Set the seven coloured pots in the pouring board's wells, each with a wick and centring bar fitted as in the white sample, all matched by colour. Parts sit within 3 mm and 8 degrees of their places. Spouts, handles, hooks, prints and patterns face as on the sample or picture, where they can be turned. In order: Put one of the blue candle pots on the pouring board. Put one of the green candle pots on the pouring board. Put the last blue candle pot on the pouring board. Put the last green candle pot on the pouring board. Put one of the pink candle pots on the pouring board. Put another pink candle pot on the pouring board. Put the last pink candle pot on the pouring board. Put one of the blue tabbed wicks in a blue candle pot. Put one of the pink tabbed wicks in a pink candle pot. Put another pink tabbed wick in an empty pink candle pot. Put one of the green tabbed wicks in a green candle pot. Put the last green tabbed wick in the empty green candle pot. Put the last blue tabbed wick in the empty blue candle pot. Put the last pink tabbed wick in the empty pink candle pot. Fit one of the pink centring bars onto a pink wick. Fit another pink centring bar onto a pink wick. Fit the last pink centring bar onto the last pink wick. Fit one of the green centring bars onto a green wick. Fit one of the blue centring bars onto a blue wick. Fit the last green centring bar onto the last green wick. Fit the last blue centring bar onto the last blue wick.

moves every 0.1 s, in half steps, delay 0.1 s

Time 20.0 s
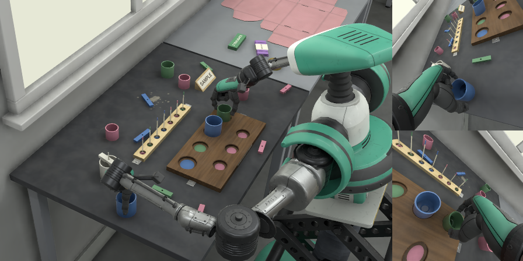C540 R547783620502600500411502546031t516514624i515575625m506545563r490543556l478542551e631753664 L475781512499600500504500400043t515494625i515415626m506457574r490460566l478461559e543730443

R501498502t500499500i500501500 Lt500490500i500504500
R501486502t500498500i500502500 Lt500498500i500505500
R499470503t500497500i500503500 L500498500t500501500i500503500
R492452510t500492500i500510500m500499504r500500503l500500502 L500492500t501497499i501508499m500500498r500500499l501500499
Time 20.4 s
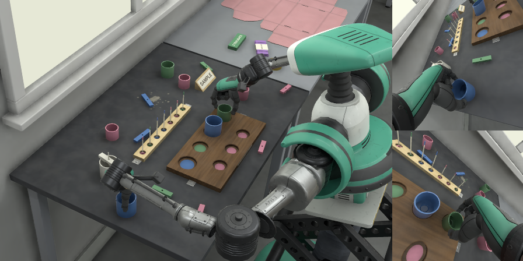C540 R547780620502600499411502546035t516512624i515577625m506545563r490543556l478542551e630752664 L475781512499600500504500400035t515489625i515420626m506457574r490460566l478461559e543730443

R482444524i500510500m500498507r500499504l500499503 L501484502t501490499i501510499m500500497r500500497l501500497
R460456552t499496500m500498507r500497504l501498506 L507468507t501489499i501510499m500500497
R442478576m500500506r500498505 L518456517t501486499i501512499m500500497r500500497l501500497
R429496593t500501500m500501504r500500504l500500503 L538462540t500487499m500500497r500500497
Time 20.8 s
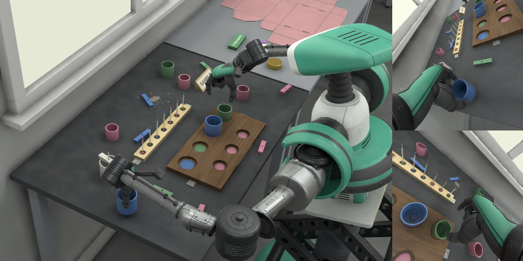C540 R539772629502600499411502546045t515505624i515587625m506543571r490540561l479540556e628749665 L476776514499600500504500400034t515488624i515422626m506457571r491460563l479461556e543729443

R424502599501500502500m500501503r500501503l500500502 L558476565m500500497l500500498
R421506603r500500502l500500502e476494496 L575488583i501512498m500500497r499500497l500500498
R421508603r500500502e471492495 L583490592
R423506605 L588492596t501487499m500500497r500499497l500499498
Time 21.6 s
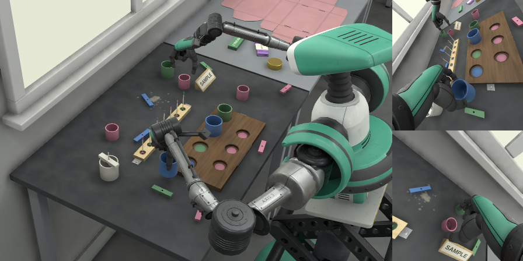C540 R507773671502600500411502545044t515506624i515587625m506544574r490540566l478539560e611746659 L507771549499600500504500400033t515487625i516422625m506456564r491459557l479459551e538729448

R438512581502502503500 L567500574e469492537
R458518556 L547508551e476500530
R477520531 L527512528m500499500r500498499e488500515
R492516513 L513512508
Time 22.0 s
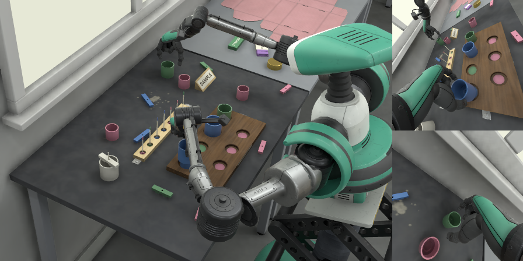C540 R498777683502600500411501546044t515506624i515587625m506544574r490540566l478539560e601744654 L517773561499600500504500400034t515487625i516422625m506455563r490458556l478459551e533728454

L504502502
hold
hold
hold
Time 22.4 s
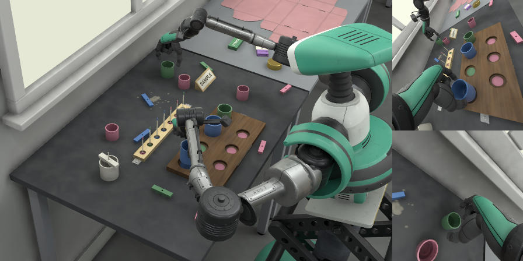C540 R498777683501600501411500546044t515506624i515587625m506544574r490540566l478539560e601743654 L517773561499600500504500400034t515487625i516422625m506455563r490457556l478458551e533728455

hold
hold
L499500498
hold
hold
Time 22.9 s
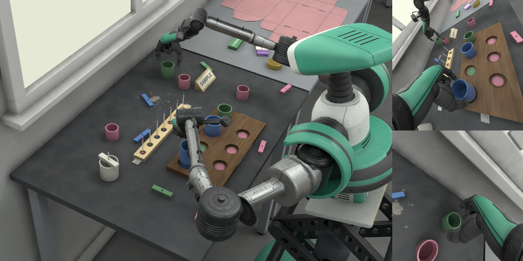C540 R498777683501600501411500546044t515506624i515587625m506544574r490540566l478539560e601744654 L517773561499600500504500400034t515487625i516422625m506455563r490457556l478458551e533728454

hold
R497506507 L497508499
R494512513501500502500 L496516500502500499500
R495522510 L496524500501500497500
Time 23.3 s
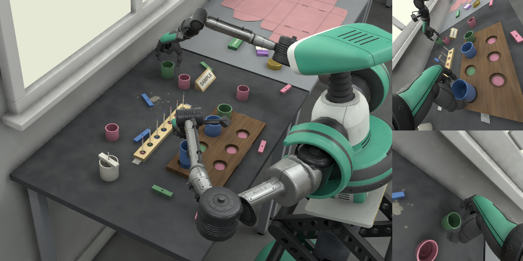C540 R497778684501600501411500546044t515506624i515587625m506544574r490540566l478539560e600744653 L517774561499600500504500400034t515487625i516422625m506455563r490457556l478458551e533728454

R499526506 L497524499
R501528502 L500520500
R503522501 L500514500t502488499
R500512500 L500512500
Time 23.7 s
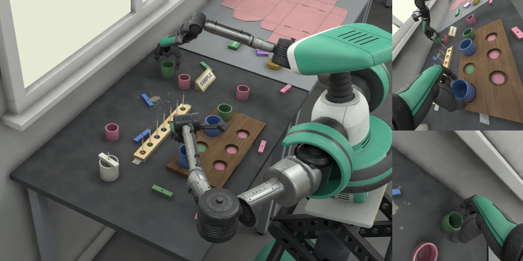C540 R497783685500600501411499546044t515506624i515587625m506544574r490540566l478539560e600746653 L517778561500600500504500400034t516488625i516423625m506455563r490457556l478458551e533730455

hold
hold
hold
hold
hold
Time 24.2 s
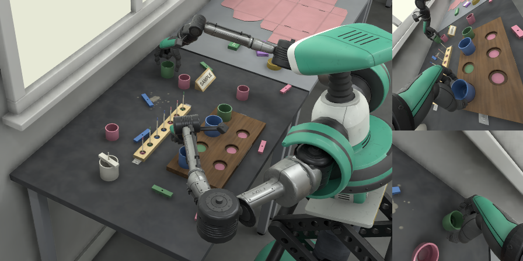C540 R497784685500600501411499546044t515506624i515587625m506544574r490540566l478539560e600746653 L516779561500600500504500400034t516488625i516423625m506455563r490457556l478458551e532730455

Rt500505500i500494500 Lt500494500i500506500
Rt500511500i500488500 Lt499500500i500500501
Rt500511500i500488500 Lt500501500i500499500
Rt499509500i500495500 L499500498t500502500i500499500
Rt499497500 L499486498t500502500i500498499
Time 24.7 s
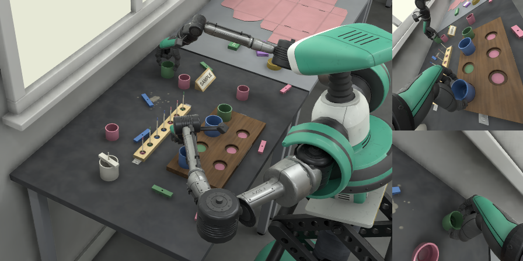C540 R497784685500600501411499546030t515516625i515577625m506544574r490540566l478539560e600746653 L516780561500600500504500400037t516490625i515421626m506455563r490457556l478458551e533730455

Rt500501500i500495500l501500499 L498468501t500503500i500497500
R503494501t501506499i501490499m500500497r500500497l501500497 L487446509500496500500t500507500i500491500m500501504r500502504l500500502
R502486499t501510499i501488498 L468438516500492500500t500505500m500502507r500501504l500501503
R502466496i501490498m500500497r500500497l501500497 L435446532500488500500t500502500m500502508r500502507l501502506e476480537
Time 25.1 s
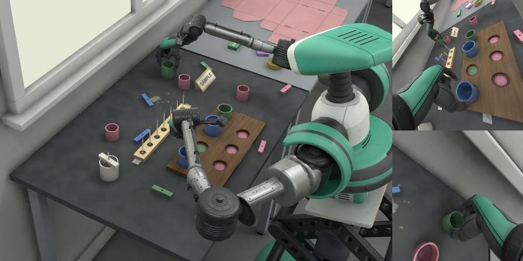C540 R497783685500600501411499546029t515515624i515574625m506544572r490540563l479539558e600746653 L513770562500600500507500400046t516495625i515413626m506456567r490458559l478459553e531728456

R505446485t500513498i501488498m500500497r500500497l501501497 L406464546500484500500m500500506e465484561
R512430459m500500497 L388482556500482500500m500500504r500500503l500500503e463488572
R519428426t501513498m500500497r500500497l500500498 L382492560501482502500r500500502l500500502e464494580
R527436399m500500497r500500497l500500498 L379496559499482503500r500500502l500500502e468496587
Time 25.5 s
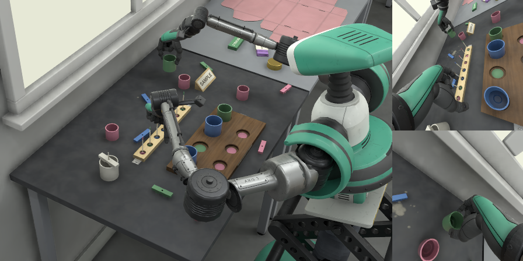C540 R499771677500600502411499546029t515516624i515574625m506544568r491540560l479540555e603743656 L492765572501600501518500402046t516495625i515411626m506457573r490459564l478460558e524725470

R534448383 L380502558499480503500m500500501e473500594
R536458379m500500497r499501498l500501498 L382514557501480502500r500500501e478504598
R537462376e506496506 L387532557501480502500e485512602
R536470375e497496499 L395548551499482503500e491520604
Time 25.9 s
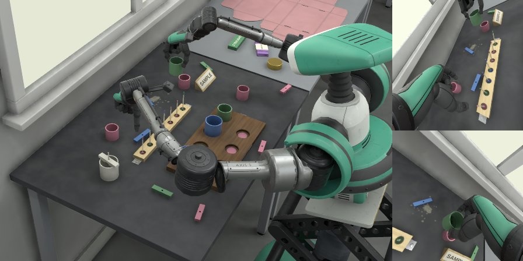C540 R506762654499600502411499546029t515516624i515574625m506544564r490541558l479540552e607744658 L468768584502600501531500405046t516495625i515411626m506457574r490459565l478460559e519726491

R535472373m500501498r500501499l500501499e488496493 L408552545500484504500e500522600
R538484371e481502489 L439550530500490504500
R537492369 L468538516
R537502369r500501499l500501499 L489522505
